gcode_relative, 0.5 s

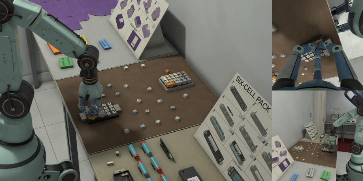R 240 -88 50, 0 -1 -100, -51 86 -1, 6, tips 0 -9 147, 10 6 146, -10 6 147. Base. Camera -119 -1418 1199, 30 74 -61, 93 -37 1

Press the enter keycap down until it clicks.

G91 G1 X0.1 Y0.1 Z-9.9 A0.0 B0.0 C0.0 S0.0
M100 (thumb) 0.0 6.2 -1.6
M100 (index) -7.5 -4.6 -1.7
M100 (middle) 7.7 -4.0 -2.8
